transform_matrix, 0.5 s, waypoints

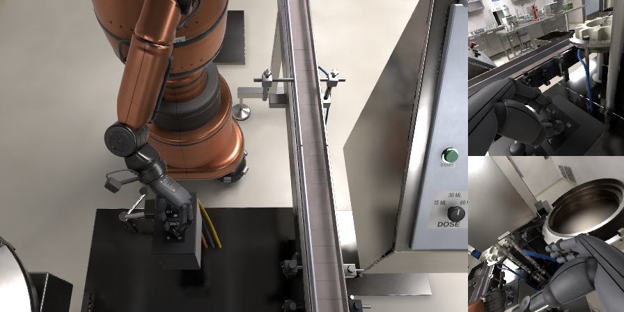R 430 -278 1288, 38 90 -24, 86 -43 -28, 81, tips 13 -10 103, 18 89 104, 3 90 105, -11 90 102. L 682 70 1005, 58 -9 -81, -27 -96 -8, 11, tips 13 -27 104, 20 -51 105, 5 -50 105, -9 -34 49. Camera 934 195 1842, -45 1 -89, 1 100 0
right matrix: 0.352 0.857 0.375 0.430 0.097 -0.433 0.896 -0.278 0.931 -0.279 -0.236 1.288; gripper: 0.081; thumb: 0.013 -0.010 0.103; index: 0.018 0.089 0.104; middle: 0.003 0.090 0.105; ring: -0.011 0.090 0.102
left matrix: 0.770 -0.268 0.579 0.682 -0.266 -0.960 -0.091 0.070 0.580 -0.084 -0.810 1.005; gripper: 0.011; thumb: 0.013 -0.027 0.104; index: 0.020 -0.051 0.105; middle: 0.005 -0.050 0.105; ring: -0.009 -0.034 0.049

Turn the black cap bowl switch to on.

right matrix: 0.352 0.858 0.375 0.430 0.098 -0.432 0.896 -0.278 0.931 -0.279 -0.236 1.288
left matrix: 0.618 -0.606 0.500 0.683 -0.531 -0.791 -0.304 0.071 0.580 -0.078 -0.811 1.005; gripper: 0.000; thumb: 0.014 -0.038 0.100; index: 0.018 -0.043 0.103; middle: 0.005 -0.044 0.102; ring: -0.009 -0.036 0.047
